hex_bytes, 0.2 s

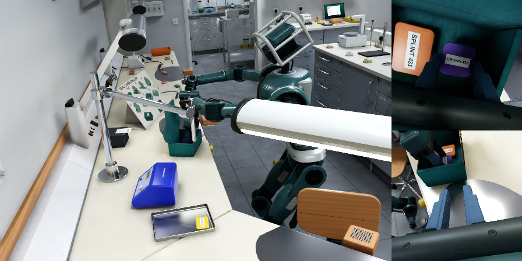R -110 699 1978, -18 53 -83, -98 -1 21, 20. L -109 795 1792, -24 97 5, 24 1 97, 44. Base. Camera 1715, -3 39 92, 100 8 0

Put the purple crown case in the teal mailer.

800800800800800800D077C88048D8811814801AB1800800800
